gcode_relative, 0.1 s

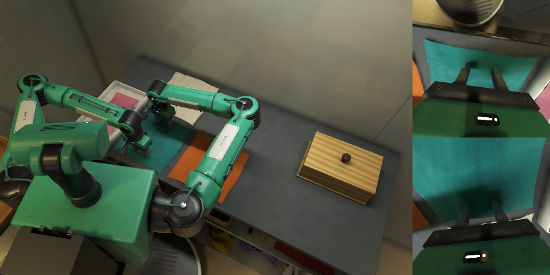R 564 -39 21, 0 1 -100, 36 93 1, 51. L 403 22 18, -1 -1 -100, 36 93 -1, 50. Base. Camera -203 -361 1132, 54 9 -84, 16 -99 -1

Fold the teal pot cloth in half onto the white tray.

T1 G91 G1 X-0.1 Y0.2 Z-2.9
T2 G91 G1 X0.2 Y0.0 Z-3.0
